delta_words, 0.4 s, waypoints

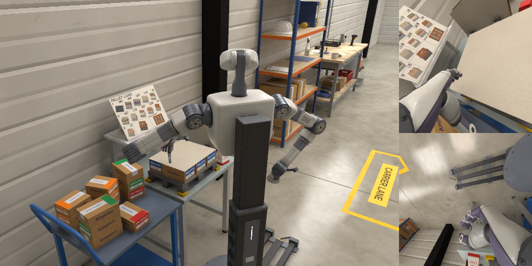R 469 1102 1805, -1 17 99, 0 99 -17, 15, tips 15 32 124, 24 62 125, 7 62 125, -10 40 66, -21 39 60. L -200 977 1798, -11 99 -3, 20 -1 -98, 96, tips 15 28 114, 21 -121 114, 4 -122 116, -12 -122 112, -28 -116 94. Base. Camera 1202, 0 41 91, 100 1 0

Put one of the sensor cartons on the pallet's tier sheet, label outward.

R right 0 open 1t500500501i500500500m500500500r500500500l500500500 L left 47 up 12 near 61 ccw 29t500500500i500501501m500500500r500500500l499497497 B500500500
